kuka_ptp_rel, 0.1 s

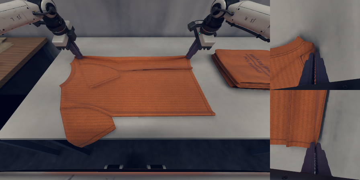R joints 96 34 -96 56 -91 74 -68, 678 -308 50, 29 0 -96, 96 0 29, 4. L joints 98 35 -101 56 -87 73 111, 675 318 50, 29 0 -96, 96 0 29, 4. Torso joints 246. Base. Head 0 52. Camera 145 0 408, 62 0 -78, 0 -100 0

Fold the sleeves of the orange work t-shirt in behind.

R: PTP_REL {A1 -0.67, A2 -1.66, A3 0.18, A4 -3.23, A5 0.25, A6 -0.40, A7 -1.58}
R: GRIP(0.0)
L: PTP_REL {A1 -0.81, A2 -1.66, A3 0.24, A4 -3.21, A5 0.33, A6 -0.30, A7 -1.56}
L: GRIP(0.0)
